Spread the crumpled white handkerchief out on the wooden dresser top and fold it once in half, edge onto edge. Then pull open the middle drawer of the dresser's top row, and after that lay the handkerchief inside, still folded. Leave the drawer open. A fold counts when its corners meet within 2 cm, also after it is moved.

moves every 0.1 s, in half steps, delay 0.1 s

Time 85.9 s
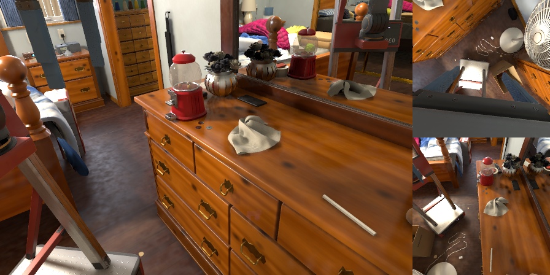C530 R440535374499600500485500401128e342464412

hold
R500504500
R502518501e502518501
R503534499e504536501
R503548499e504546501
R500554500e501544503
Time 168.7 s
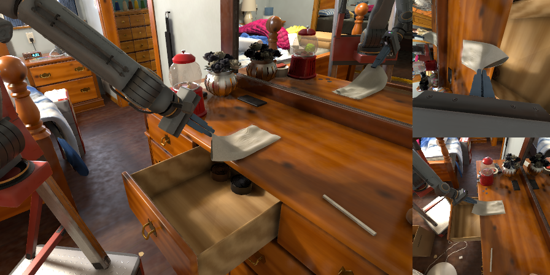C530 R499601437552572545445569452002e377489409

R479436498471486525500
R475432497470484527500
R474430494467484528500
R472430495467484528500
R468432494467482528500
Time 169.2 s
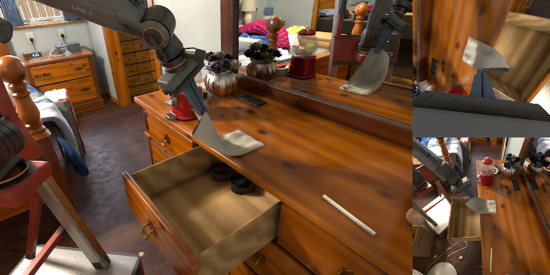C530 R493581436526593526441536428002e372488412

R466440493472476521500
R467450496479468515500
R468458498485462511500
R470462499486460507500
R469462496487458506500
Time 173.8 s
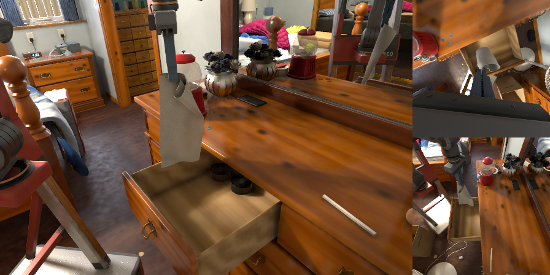C530 R478559428500600500511500401002e375489414

R556546419498484499500
R559548416499482497500
R559548416499482497500
R557546415498484499500
R556546417498484499500
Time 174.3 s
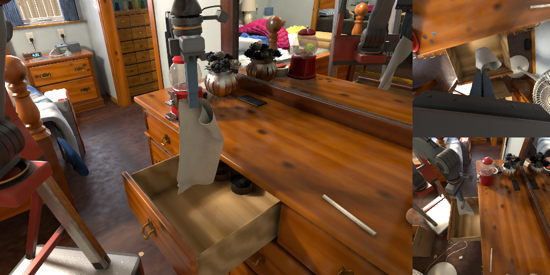C530 R493571407500600501526501403002e389494409

R556548417498484499500
R554552424499484497500
R547554435499484497500
R534558451496490499500
R521560468494496498500
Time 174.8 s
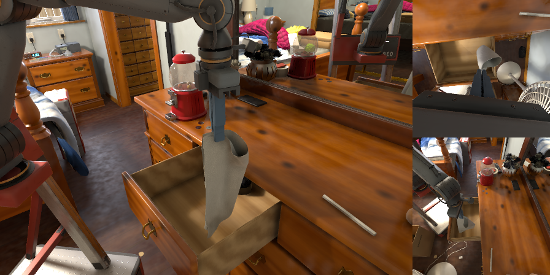C530 R505583389500600501539501408002e401500403

R507564488
R497564503495500496500
R479564520491496494500
R465558535490492494500
R450550549487490495500
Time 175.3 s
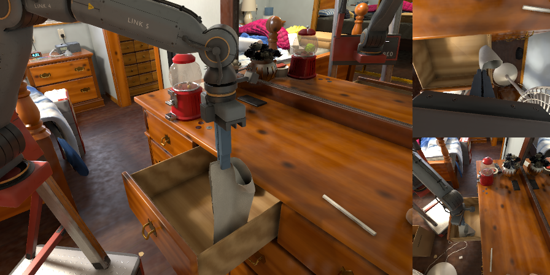C530 R505602387503600495542494409002e402500405

R442544559487488495500
R436542563490486494500
R437546561493488495500
R437548561494488498500
R439548562496488499500
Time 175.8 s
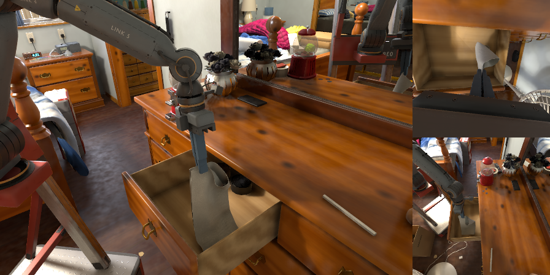C530 R490614403509599486551483416002e389494412

R439548562496488499500
R440550558496488499500
R444554555498488499500
R449560553502490501500
R456566547509492506500
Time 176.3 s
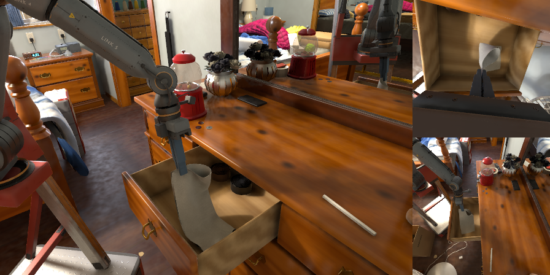C530 R476626417512598483559479422002e384492416

R460568540513492511500
R465572534516492513500
R468572532516492513500
R472566528515494512500
R478556523512496509500
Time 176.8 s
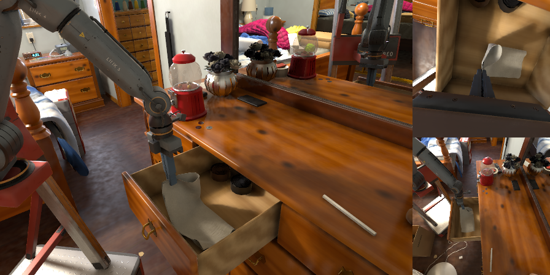C530 R464647428503600495566494425002e395496419

R482550519510496508500
R483550517510496508500
R483552517510498508500
R483552517510498508500
R485548516508496507500
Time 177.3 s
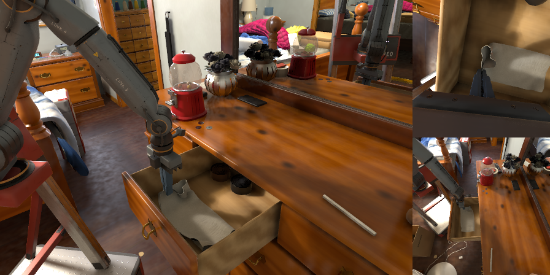C530 R459660433496600504568506427002e405503420

R489540513507496505500
R493522508
R497508503502500501500
hold
hold
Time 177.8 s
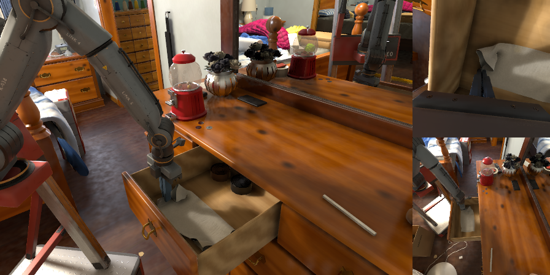C530 R457667435492599508569511429002e409506421

hold
hold
R500500500500500500516
hold
hold
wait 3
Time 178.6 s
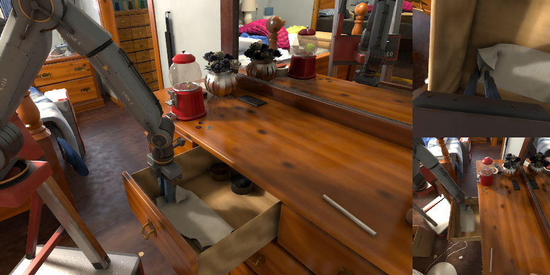C530 R457667435492599508569511429018e409506421

hold
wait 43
R496500505502500501500
R484500518507500505500
R476492527508500507500
R483466521502504505500
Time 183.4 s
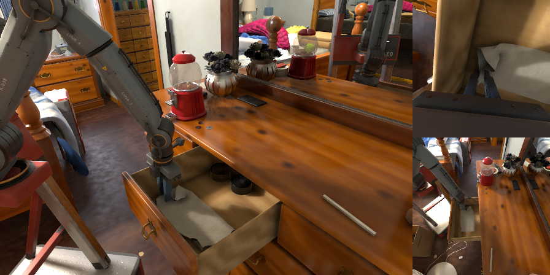C530 R455667438490599511569515429018e409505421

R501442503496506499500
R528436479488510491500
R545444462485512488500
R546460460485512488500
R537474465489508489500
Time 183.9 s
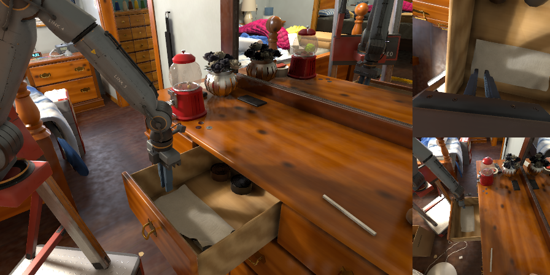C530 R461653433497600503563504422018e399499420

R520488482
R507496494496500499500
R502500501498500499500
R500500500
hold
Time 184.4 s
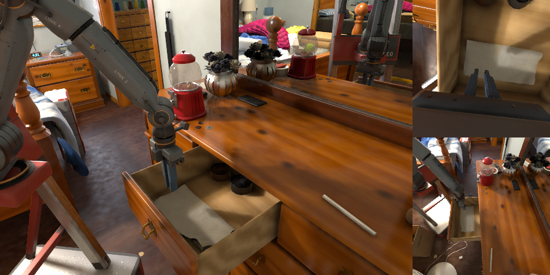C530 R464651431500600500562500421018e398498419

R502500494500500500496
R513502477497502501500
R526504456497502501490
R538504436496502500500
R547506420494504500493
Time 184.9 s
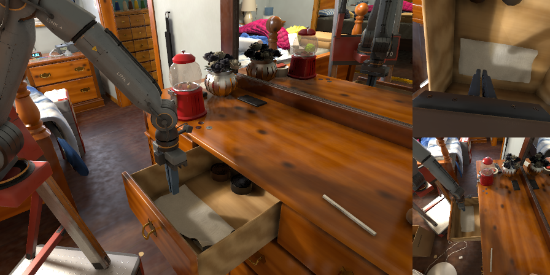C530 R469652423499600499561499421006e401500416

R552510413494504500500
R550512412493504502500
R547516413491502501500
R546520417491500501500
R544522421491500501500
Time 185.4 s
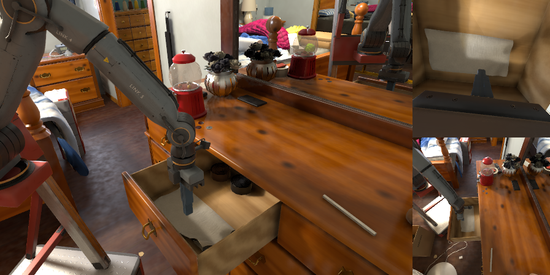C530 R482656400498600493559495419000e412507408

R539522427492500499500
R531518443494500500500
R522512459496500500500
R512506481
hold
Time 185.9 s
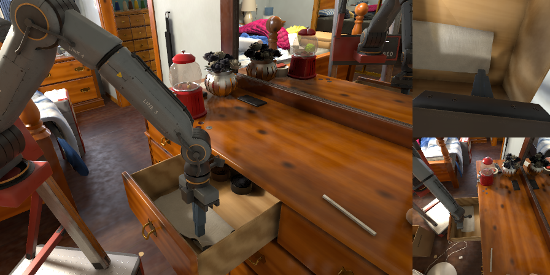C530 R489660387497599489559492420000e418512403

hold
hold
R499520497
R497540497
R497548497
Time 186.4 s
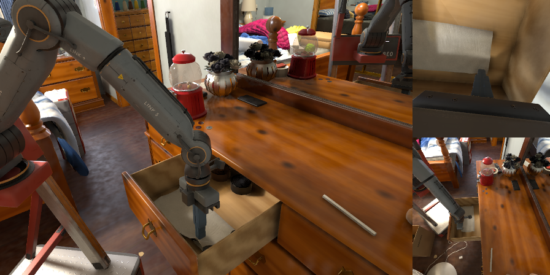C530 R489663387498599488559492420000e419513403

R499540497
R500536496
R497530497
R499518497
R498504499
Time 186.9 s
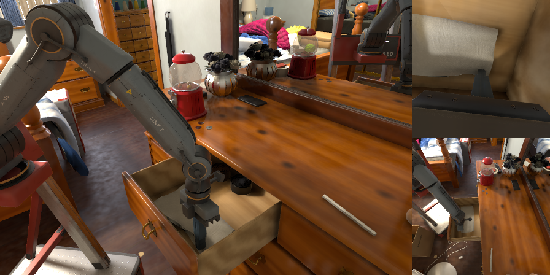C530 R488671386498599488559492420000e424518402

R499486502
R502464507498500499500
R506438517
R505428526
R503434525
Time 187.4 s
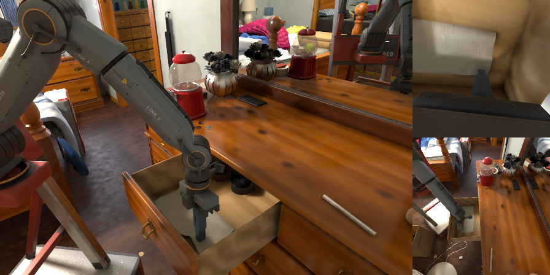C530 R489663388498599488559491420000e421515403

R503452520
R502474512
hold
R500498500
hold
hold
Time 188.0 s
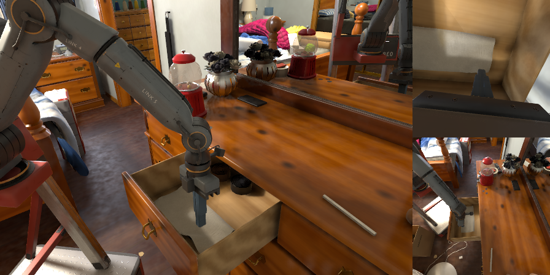C530 R490654392498599488559491420000e415510406

hold
R497478501502500501510
R496454505504500500522
R494428509505500498500
R492416510506500500534
R487406510506500500500
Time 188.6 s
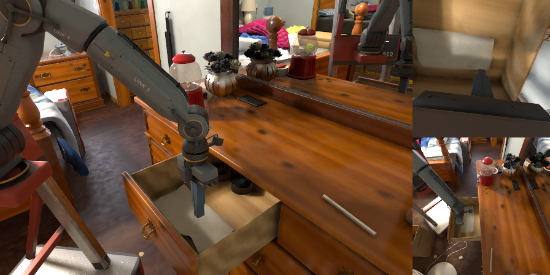C530 R488641393499600491559493420020e407503406

R485404511506500500525
R480396513506500500500
R478392513504500500510
R475392514504500500500
R475394514506500500510
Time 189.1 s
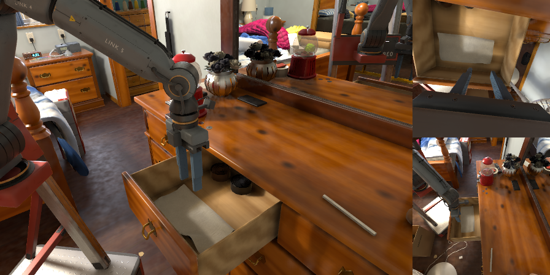C530 R483613397500600496559497419056e390494407

R476398512506500500500
R477406510504500500504
R481426510
R487448506504500501500
R494474504
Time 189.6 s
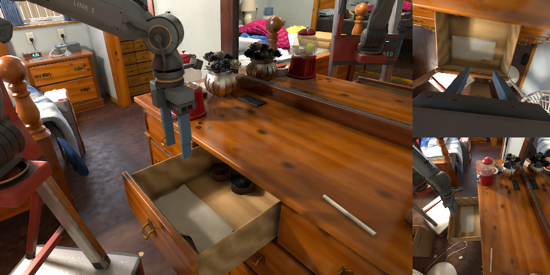C530 R478592399500600500559500419070e377489408

hold
hold
hold
hold
hold
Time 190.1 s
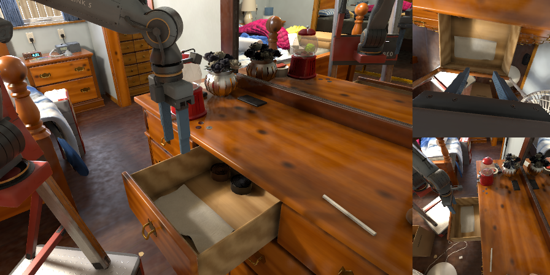C530 R478591399500600500559500419070e377489408

hold
hold
hold
hold
hold
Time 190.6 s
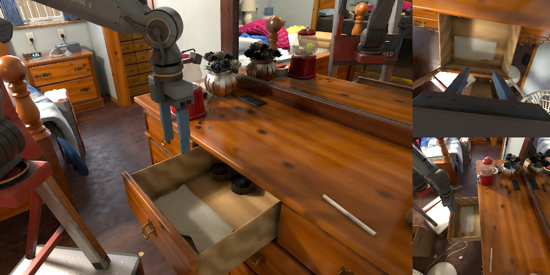C530 R478591399500600500559500419070e377489408

done
